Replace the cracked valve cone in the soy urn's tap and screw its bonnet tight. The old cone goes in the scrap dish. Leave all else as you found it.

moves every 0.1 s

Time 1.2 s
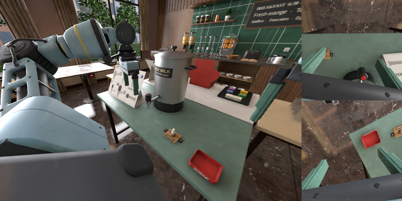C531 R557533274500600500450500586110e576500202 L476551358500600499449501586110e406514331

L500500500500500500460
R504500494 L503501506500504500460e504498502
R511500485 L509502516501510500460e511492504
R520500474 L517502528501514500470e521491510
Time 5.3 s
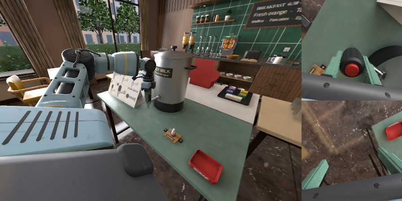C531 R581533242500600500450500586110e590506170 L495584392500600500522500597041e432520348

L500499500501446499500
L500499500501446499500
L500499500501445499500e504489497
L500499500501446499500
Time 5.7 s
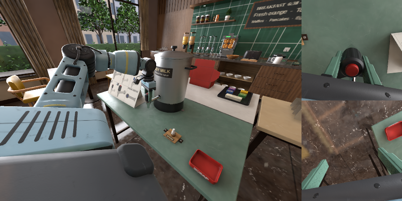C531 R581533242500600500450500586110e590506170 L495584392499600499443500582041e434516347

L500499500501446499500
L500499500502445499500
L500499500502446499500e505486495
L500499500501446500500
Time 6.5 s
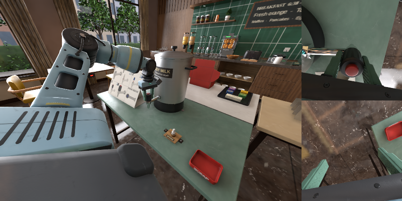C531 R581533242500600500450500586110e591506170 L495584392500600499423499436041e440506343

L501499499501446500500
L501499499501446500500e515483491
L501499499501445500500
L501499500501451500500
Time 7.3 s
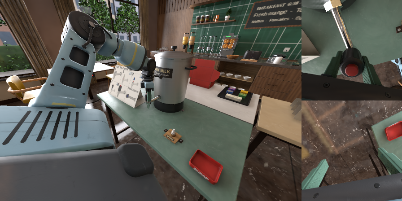C531 R581533242500600500450500586110e591506170 L495584392500600499521499402041e448498339

hold
L501499500501505500500e495503501
L500500500501523500500
L499501500500542501500
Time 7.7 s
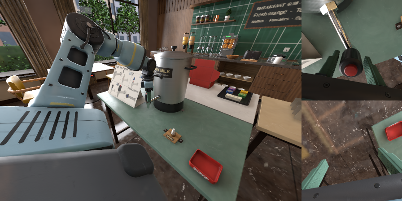C531 R581533242500600500450500586110e590506170 L495584392500600500506500400053e446500340

L499500500500550501500
L500500501500551500500
L500500500500551500500
L500500500500551501500
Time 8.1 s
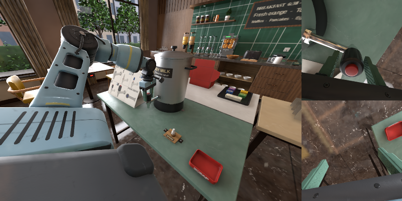C531 R581533242500600500450500586110e590506170 L495584392500600500434500425053e439506343

L500501500500551501500
L500501500500551501500e493512505
L500500500500552500500
L500500500499552500500
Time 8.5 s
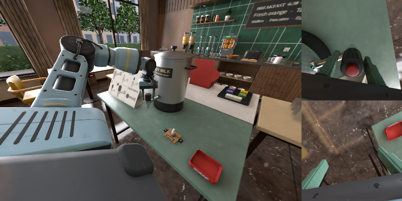C531 R581533242500600500450500586110e590506170 L495584392500600501400500494053e435512346

L499500500499551501500
L500500500500552501500e497508503
L500500500500552501500
L500501500500552501500
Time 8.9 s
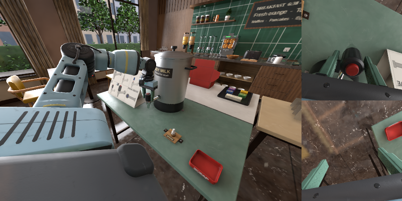C531 R581533242500600500450500586110e591506170 L495584392500600500425500567053e433517347

L500501500500552500500
L500500500500552500500
L500500500500551501500
L500500500500551501500
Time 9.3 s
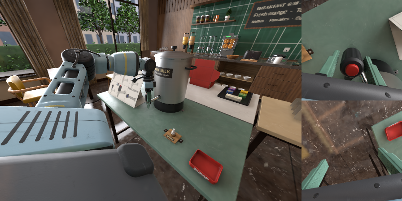C531 R581533242500600500450500586110e591506170 L495584392500600500495500600053e432521348

L500500500500552501500
L500500500500552500500
L500500500499552500500
L500500500500551501500
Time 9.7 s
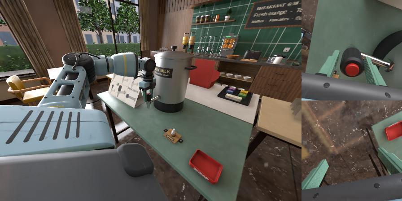C531 R581533242500600500450500586110e591506170 L495584392500600500560500580053e431524349

L500500500500551501500
L500501500500552501500
L500501500500552500500
L500500500500548500500
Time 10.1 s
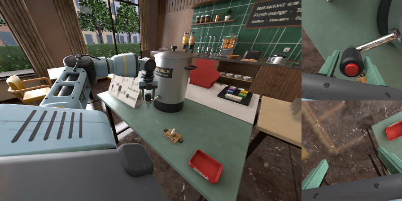C531 R581533242500600500450500586110e591506170 L495584392500600500600500504053e431526350

L500500500500530500500
L500500500500511500478
L500500500
L500500500500497500500
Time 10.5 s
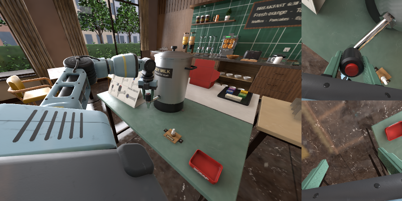C531 R581533242500600500450500586110e591506170 L495584392500600500597500477042e430527350

L500500500500479500500
L500500500500459500500
L500499500500449500500
L500499500500448499500
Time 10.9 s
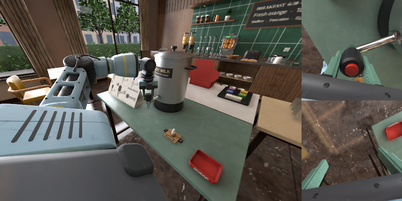C531 R581533242500600500450500586110e591506170 L495584392500600500596500528041e431525350

L500499500500448499500
L500499500501448499500e502492498
L500499500501448499500
L500499500501447499500
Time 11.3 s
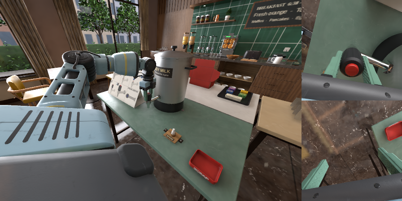C531 R581533242500600500450500586110e590506170 L495583392499600499547501588041e432522349

L500499500501448499500
L500499500501448499500
L500499500501448499500
L500499500502448499500
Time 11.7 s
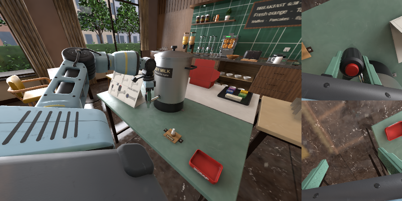C531 R581533242500600500450500586110e590506170 L495583392500600499470501595041e433519348

L500499500502449499500e501490497
L500499500502448500500
L500499500501448500500
L500499500501448500500
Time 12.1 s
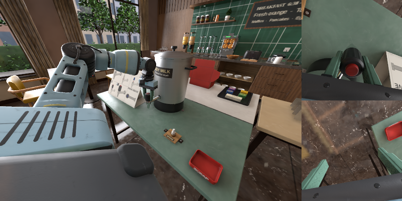C531 R581533242500600500450500586110e591506170 L495584392500600499411501546041e434516347

L500499500502448500500
L500499500502448500500e506486495
L500499500501448500500
L500499500501448500500
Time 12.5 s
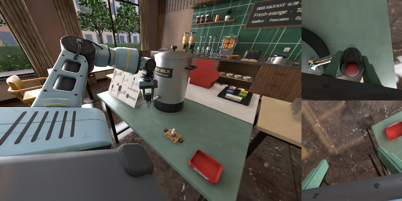C531 R581533242500600500450500586110e591506170 L495584392500600499405500469041e436511345

L500499500501448500500e509485494
L501499500501448500500
L501499500501448500500
L501499500501448500500e512485492
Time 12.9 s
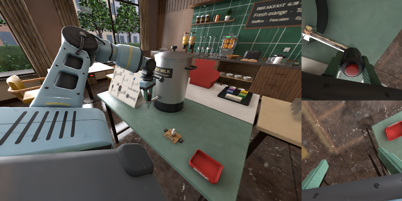C531 R581533242500600500450500586110e591506170 L495584392500600499456499410041e441505343

L501499500501448500500
L501499500501451500500
L501499500501470500500
L501499500501490500500
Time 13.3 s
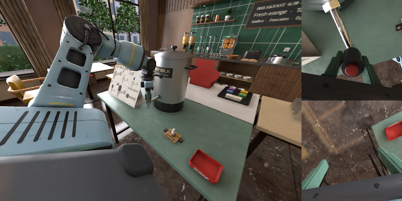C531 R581533242500600500450500586110e590506170 L494583392500600499520499402041e445500341

hold
hold
L501499500501501500512
L501499500501505500500
